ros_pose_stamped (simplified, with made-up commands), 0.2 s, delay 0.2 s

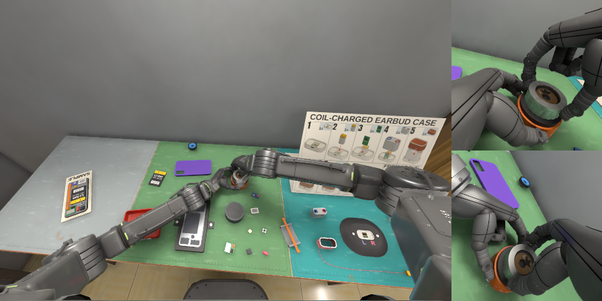R 491 -52 855, -1 -1 -100, 87 50 -1, 46, tips 13 10 104, 20 68 105, 5 69 105, -8 34 52, -17 33 48. L 490 -39 823, 9 -86 -50, -100 -10 0, 56, tips 13 -6 104, 20 -75 105, 6 -73 105, -9 -36 47, -18 -35 42. Base. Camera 129 0 1438, 64 0 -77, 0 -100 0
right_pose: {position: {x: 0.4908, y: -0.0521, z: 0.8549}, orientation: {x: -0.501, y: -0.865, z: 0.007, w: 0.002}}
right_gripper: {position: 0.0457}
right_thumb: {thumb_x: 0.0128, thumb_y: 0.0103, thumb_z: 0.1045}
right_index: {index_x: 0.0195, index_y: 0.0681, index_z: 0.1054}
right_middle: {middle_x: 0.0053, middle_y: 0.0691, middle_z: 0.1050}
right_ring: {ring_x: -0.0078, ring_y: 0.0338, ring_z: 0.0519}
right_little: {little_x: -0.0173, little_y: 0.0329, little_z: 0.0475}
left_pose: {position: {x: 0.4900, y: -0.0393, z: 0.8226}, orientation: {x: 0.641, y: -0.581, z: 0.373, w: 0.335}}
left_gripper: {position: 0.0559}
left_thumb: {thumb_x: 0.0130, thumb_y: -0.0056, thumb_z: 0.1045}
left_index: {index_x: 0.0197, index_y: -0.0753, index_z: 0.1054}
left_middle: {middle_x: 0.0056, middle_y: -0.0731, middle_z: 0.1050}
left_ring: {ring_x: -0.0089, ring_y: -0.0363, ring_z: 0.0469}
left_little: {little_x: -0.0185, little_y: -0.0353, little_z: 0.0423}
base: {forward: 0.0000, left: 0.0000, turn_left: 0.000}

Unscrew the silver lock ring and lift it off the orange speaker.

right_pose: {position: {x: 0.4923, y: -0.0535, z: 0.8548}, orientation: {x: -0.082, y: -0.997, z: 0.006, w: 0.001}}
right_gripper: {position: 0.0309}
right_thumb: {thumb_x: 0.0137, thumb_y: 0.0262, thumb_z: 0.1025}
right_index: {index_x: 0.0191, index_y: 0.0604, index_z: 0.1045}
right_middle: {middle_x: 0.0053, middle_y: 0.0614, middle_z: 0.1033}
right_ring: {ring_x: -0.0088, ring_y: 0.0338, ring_z: 0.0497}
right_little: {little_x: -0.0173, little_y: 0.0329, little_z: 0.0453}
left_pose: {position: {x: 0.4901, y: -0.0397, z: 0.8219}, orientation: {x: 0.641, y: -0.582, z: 0.373, w: 0.335}}
left_gripper: {position: 0.0409}
left_thumb: {thumb_x: 0.0149, thumb_y: -0.0490, thumb_z: 0.0916}
left_index: {index_x: 0.0179, index_y: -0.0515, index_z: 0.1027}
left_middle: {middle_x: 0.0052, middle_y: -0.0522, middle_z: 0.1008}
left_ring: {ring_x: -0.0086, ring_y: -0.0361, ring_z: 0.0468}
left_little: {little_x: -0.0182, little_y: -0.0353, little_z: 0.0422}
base: {forward: 0.0000, left: 0.0001, turn_left: 0.000}
